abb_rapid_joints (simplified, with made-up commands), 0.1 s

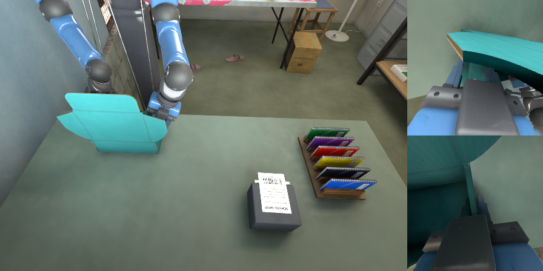R joints -44 1 79 -30 -60 51, 457 19 864, 57 -5 -82, 4 -100 9, 16. L joints 17 0 92 27 -95 -13, 443 222 916, 9 -44 -89, 1 -90 44, 52. Torso joints 834. Base. Camera 880 422 1455, -60 -4 -80, -8 100 1
T_ROB_R: MoveAbsJ [-44.4,1.3,79.1,-29.9,-60.0,50.9], v10, fine, tool0;
T_ROB_R: g_MoveTo 16.2;
T_ROB_L: MoveAbsJ [17.0,0.4,92.4,26.7,-94.9,-13.4], v10, fine, tool0;
T_ROB_L: g_MoveTo 51.8;
Set_torso [834.5];
Set_base [0.0,0.0,0.0];

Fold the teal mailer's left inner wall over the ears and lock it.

T_ROB_R: MoveAbsJ [-45.3,2.0,76.4,-33.2,-59.1,53.9], v150, fine, tool0;
T_ROB_R: g_MoveTo 12.3;
T_ROB_L: MoveAbsJ [8.5,-8.4,101.1,13.9,-76.7,-8.3], v600, fine, tool0;
Set_torso [833.6];
Set_base [0.0,-0.1,0.0];
